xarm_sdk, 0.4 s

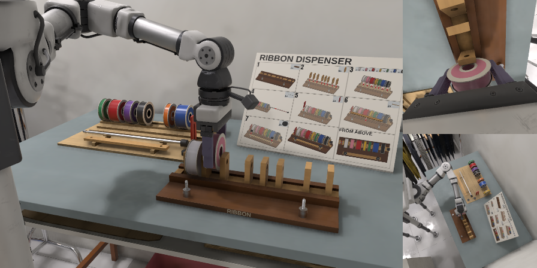R 579 -189 83, 0 0 -100, -99 -14 0, 83. Base. Camera -62 -500 383, 83 45 -33, 47 -88 -2
arm.set_servo_cartesian([578.6, -189.3, 82.5, -179.9, 0.0, -81.8])
arm.set_gripper_position(642)
base.move(0.0, 0.0, 0.0)

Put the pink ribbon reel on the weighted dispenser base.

arm.set_servo_cartesian([578.1, -189.4, 59.3, -179.8, 0.0, -81.9])
arm.set_gripper_position(597)
base.move(-0.1, 0.0, 0.0)
